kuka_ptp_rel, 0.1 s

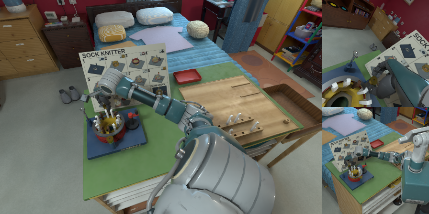R joints 19 47 -8 98 33 -74 27, 567 -380 101, 1 0 -100, 96 -26 1, 28, tips 15 25 124, 24 68 125, 6 69 125, -10 40 66, -22 39 60. Torso joints 708. Base. Head -60 48. Camera 92 -73 647, 34 -58 -74, -87 -50 0

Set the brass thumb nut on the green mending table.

GRIP(19.2)
SET_thumb({thumb_x 0.0, thumb_y 1.8, thumb_z 0.0})
SET_index({index_x 0.0, index_y -1.4, index_z 0.0})
SET_middle({middle_x -0.5, middle_y -2.1, middle_z 0.0})
